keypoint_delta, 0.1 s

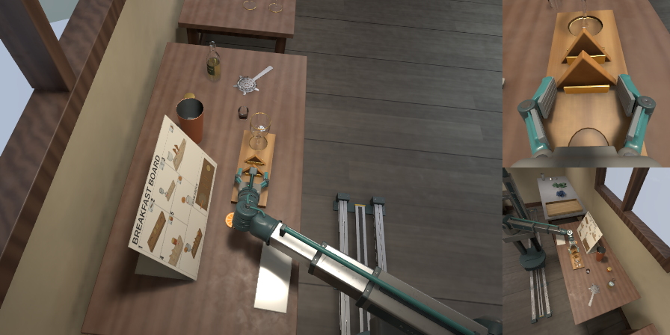R 54 1190 674, 13 44 89, 99 1 -14, 77. Base. Camera 2046, 3 86 51, 100 -4 0

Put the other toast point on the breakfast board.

R500500500487500502513500498
